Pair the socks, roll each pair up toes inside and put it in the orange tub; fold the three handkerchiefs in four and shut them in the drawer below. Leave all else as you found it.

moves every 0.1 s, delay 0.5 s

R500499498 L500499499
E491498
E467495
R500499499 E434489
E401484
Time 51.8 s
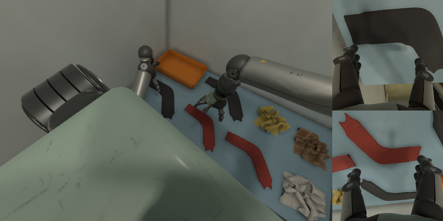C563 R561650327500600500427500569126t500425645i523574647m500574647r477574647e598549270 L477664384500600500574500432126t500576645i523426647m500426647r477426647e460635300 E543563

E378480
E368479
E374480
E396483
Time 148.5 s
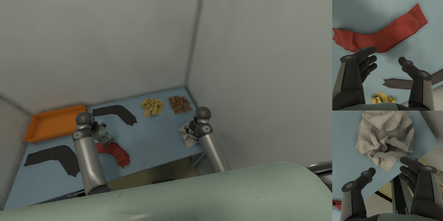C555 R547683334499600500590501456057t500462645i523537647m500537647r477537647e567640248 L407684327500600500421500561051t500535645i523467647m500467646r477467646e444638246 E491554

L524507474
L522506476
L518505481
L512503487
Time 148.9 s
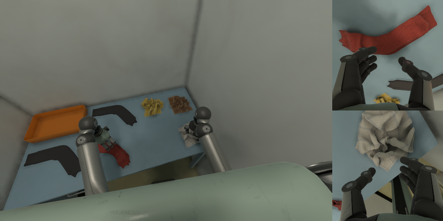C555 R546683334499600500590501456057t500462645i523537647m500537647r477537647e567640248 L413686321500600500421500561051t500535645i523467647m500467646r477467646e448639239 E491554

L507502493
hold
L500499499
hold
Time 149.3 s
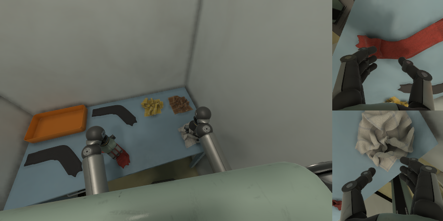C555 R546683334499600500590501456057t500462645i523537647m500537647r477537647e566640248 L424689310500600500421500561051t500535645i523467647m500467646r477467646e453640226 E491554

hold
hold
L503500496t500497500i500503500m500502500r500502500
L507501493t500495500i500505500m500505500r500504500
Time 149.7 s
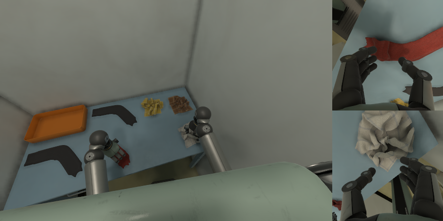C555 R546683334499600500590501456057t500462645i523537647m500537647r477537647e566640248 L427690306500600500421500561051t500535645i523467647m500467646r477467646e454639221 E491554

L510502490499501500500t500495500i500505500
L511503488t500495500i500504500m500505500r500504500
L511505488t500496499m500501500r500501500
L512507488500501500500t500489497i500505499m500505499r500505499
L510509490t500499500i500501500m500501500r500502500
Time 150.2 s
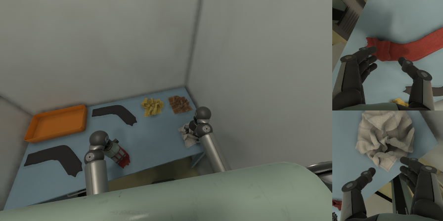C555 R546683334499600500590501456057t500462645i523537647m500537647r477537647e566640248 L428690305500600500421500561049t500534645i523468647m500467646r477468646e455639221 E491554

L508510492500501500500
L505511494
L504512495
L503513496
